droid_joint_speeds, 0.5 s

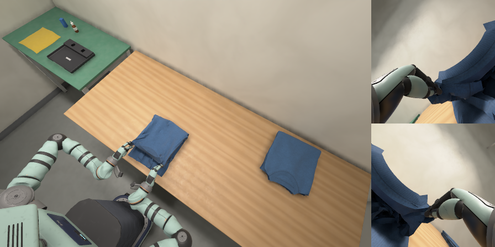R joints 68 51 -86 125 9 -113 140, 535 -115 94, 78 0 -63, 63 0 78, 0, tips 12 42 104, 18 37 103, 4 47 109. L joints 69 49 -85 124 9 -113 139, 537 101 93, 78 -1 -63, -63 1 -78, 0, tips 10 -43 103, 18 -34 103, 1 -45 108. Torso joints 189. Base. Camera 458 -328 1048, 36 23 -90, 55 -84 1

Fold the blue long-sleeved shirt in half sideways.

[-0.08, -0.05, -0.06, -0.06, -0.13, -0.02, 0.06, 1.00, 0.000, 0.000, 0.000, 0.000, 0.000, 0.000, 0.000, 0.000, 0.000, -0.07, -0.05, -0.08, -0.06, -0.12, -0.04, 0.08, 1.00, 0.000, 0.000, 0.000, 0.000, 0.000, 0.000, 0.000, 0.000, 0.000, -0.001, 0.000, 0.000, 0.000]
